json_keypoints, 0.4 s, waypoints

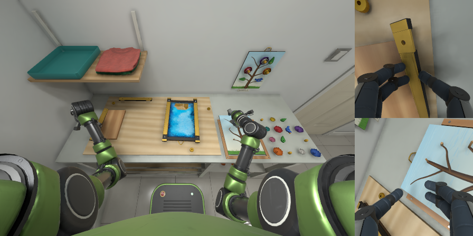R 549 -358 900, 55 -17 -82, -76 -51 -41, 39, tips 0 -28 146, 12 28 147, -12 27 147. L 498 540 860, 0 1 -100, 25 97 1, 19, tips 0 17 143, 12 -23 147, -12 -14 144. Base. Head 0 55. Camera 105 2 1538, 57 0 -82, 0 -100 0
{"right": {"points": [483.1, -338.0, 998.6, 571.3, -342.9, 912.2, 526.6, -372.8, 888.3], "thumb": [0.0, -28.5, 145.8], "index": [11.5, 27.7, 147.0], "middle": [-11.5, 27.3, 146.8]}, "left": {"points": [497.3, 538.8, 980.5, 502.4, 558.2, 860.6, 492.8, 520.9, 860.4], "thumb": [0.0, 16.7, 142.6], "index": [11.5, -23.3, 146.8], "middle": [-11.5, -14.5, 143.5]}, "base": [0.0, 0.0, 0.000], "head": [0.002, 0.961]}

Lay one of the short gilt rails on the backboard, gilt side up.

{"right": {"points": [482.8, -338.5, 998.7, 571.1, -343.1, 912.3, 526.2, -373.0, 888.2], "thumb": [0.0, -28.8, 145.9], "index": [11.5, 27.6, 147.0], "middle": [-11.5, 27.2, 146.9]}, "left": {"points": [507.2, 404.3, 993.4, 513.3, 412.7, 873.5, 501.9, 396.3, 873.4], "thumb": [0.0, 0.4, 135.6], "index": [11.5, -3.9, 139.8], "middle": [-11.5, -5.2, 140.1]}, "base": [0.0, 0.3, 0.002], "head": [0.001, 0.960]}
